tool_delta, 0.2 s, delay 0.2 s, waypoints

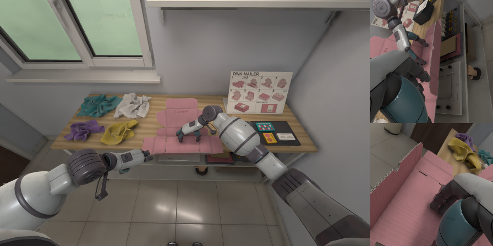R 29 732 479, 0 100 0, -100 0 2, 83, tips 21 7 154, 29 111 155, 6 109 154. L -228 625 272, -16 95 27, -86 0 -52, 95, tips 22 14 151, 28 -126 155, 6 -77 140. Base. Head 1 50. Camera 1515, 0 76 64, 100 0 0

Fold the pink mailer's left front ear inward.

R501497513504500500501t500500500i501499500m499501501 L499499501500500500524t500500500i502496498m500446514 B500500500 E498499
